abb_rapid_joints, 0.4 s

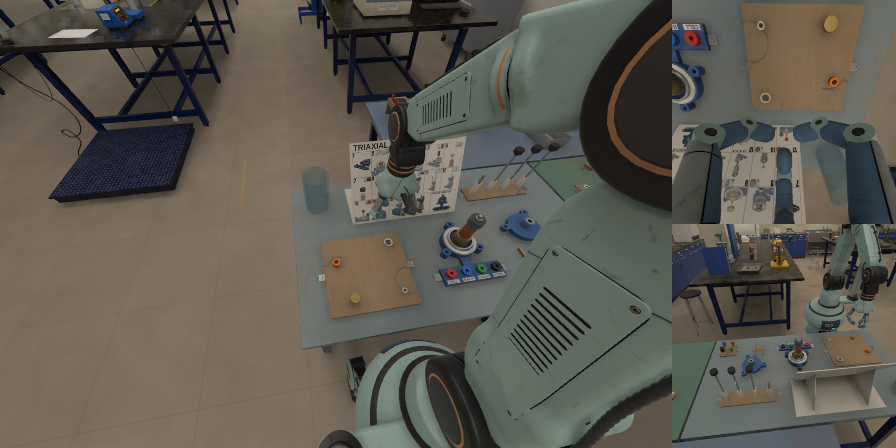R joints 0 7 118 0 50 -61, 390 -1 237, 0 0 -100, 49 87 0, 24, tips 0 -20 133, 17 10 133, -17 10 132. Torso joints 305. Base. Camera 42 198 718, 56 -9 -82, -16 -99 0
MoveAbsJ [0.2,6.6,118.0,0.1,49.8,-60.6], vmax, fine, tool0;
g_MoveTo 23.6;
Set_thumb [0.0,-19.6,132.8];
Set_index [17.2,9.7,132.6];
Set_middle [-17.1,10.3,132.3];
Set_torso [305.0];
Set_base [0.0,0.0,0.0];

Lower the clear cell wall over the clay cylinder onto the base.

MoveAbsJ [0.1,6.4,117.8,0.1,50.0,-60.6], vmax, fine, tool0;
g_MoveTo 26.7;
Set_thumb [0.0,-21.6,134.8];
Set_index [19.2,10.7,134.6];
Set_middle [-19.1,11.3,134.3];
Set_base [-0.3,0.0,0.0];
